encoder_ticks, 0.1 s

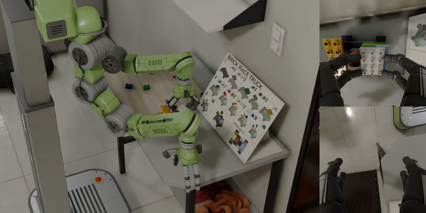R joints 55 -6 45 79 106 163 -31, 310 -529 102, 0 0 -100, 14 99 0, 126, tips 18 -74 147, 18 74 147, -18 74 147, -18 -74 147. L joints -40 25 27 52 133 130 -16, 483 -146 77, 1 -1 -100, 99 -16 1, 41, tips 19 28 129, 18 -30 129, -18 -29 129, -18 27 129. Torso joints 652. Base. Camera -323 -1700 1439, 32 72 -61, 91 -41 0
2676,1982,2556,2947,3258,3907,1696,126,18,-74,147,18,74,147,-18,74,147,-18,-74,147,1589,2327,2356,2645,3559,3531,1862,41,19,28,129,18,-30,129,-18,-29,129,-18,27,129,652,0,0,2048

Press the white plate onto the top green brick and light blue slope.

2674,1987,2555,2941,3256,3907,1696,126,18,-74,147,18,74,147,-18,74,147,-18,-74,147,1590,2325,2327,2646,3586,3491,1887,26,19,19,128,18,-19,128,-18,-19,127,-18,18,127,651,0,0,2048
